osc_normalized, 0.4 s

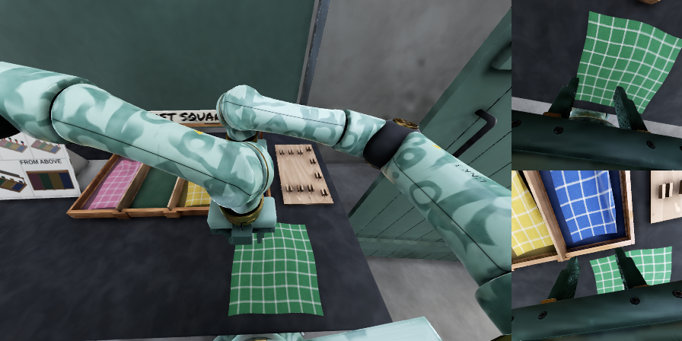R 486 -26 943, 1 -1 -100, -10 -100 1, 50. L 321 -9 942, 0 0 -100, -11 -99 0, 50. Base. Head -8 47. Camera 169 -11 1315, 68 -9 -73, -14 -99 0

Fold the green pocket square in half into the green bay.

[0.000, 0.000, 0.000, 0.000, 0.000, 0.000, 0.09, 0.000, 0.000, 0.000, 0.000, 0.000, 0.000, 0.09, -0.453, -0.283, 0.000, 0.000, 0.000]
